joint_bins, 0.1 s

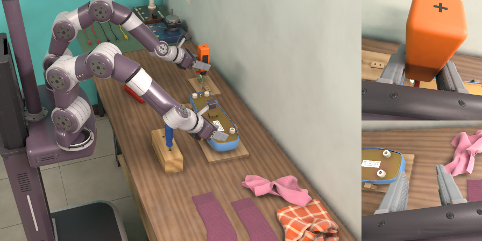R joints 36 0 51 81 79 37 68, 532 -368 225, 76 18 -62, 22 -97 0, 46. L joints -17 20 30 88 42 -24 150, 647 70 237, 89 1 -46, 2 -100 1, 46. Torso joints 647. Base. Camera 5 -1496 1206, 26 76 -60, 95 -32 1

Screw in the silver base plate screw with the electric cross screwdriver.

128 128 128 128 128 128 128 124 128 128 130 128 125 126 131 99 128 128 128 128
